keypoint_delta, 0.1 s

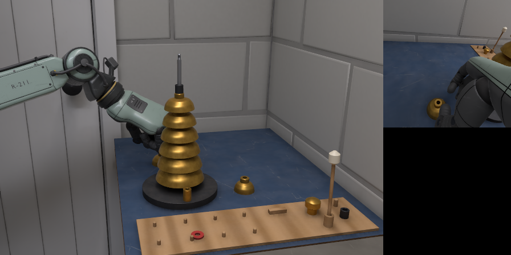R -76 350 899, 14 91 40, 94 0 -33, 14, tips 22 33 129, 23 80 130, 8 52 89, -13 48 80. Base. Camera 400, 0 32 95, 100 0 0

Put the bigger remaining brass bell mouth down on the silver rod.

R505512512t500500500i500500500m500500500r500500500
